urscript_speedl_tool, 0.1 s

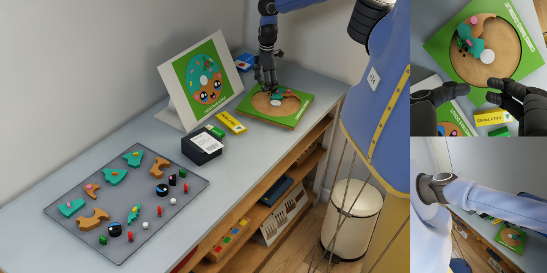R 261 1167 1800, 0 100 -1, 36 -1 -93, 29, tips 0 -27 159, 15 25 160, -15 25 160. Camera 1276, 1 63 78, 100 -1 0

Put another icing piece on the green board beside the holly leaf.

speedl(in_tool([-0.224, 0.181, 0.002, 0.00, -0.08, 0.68]), a=5)
rq_move(206)
set_thumb([0.000, 0.000, 0.000])
set_index([0.000, 0.000, 0.000])
set_middle([0.000, 0.000, 0.000])
